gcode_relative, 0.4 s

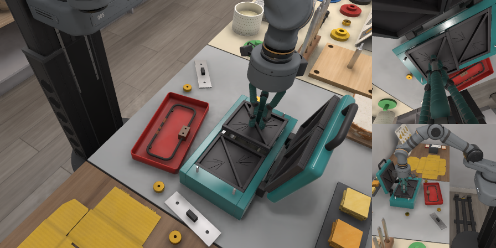R 644 -7 93, 2 -4 -100, 27 -96 4, 13. Base. Camera 748 -508 647, -35 54 -77, 84 55 1

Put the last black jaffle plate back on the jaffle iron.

G91 G1 X-0.1 Y-0.1 Z-2.9 A0.0 B-0.9 C0.3 S7.3
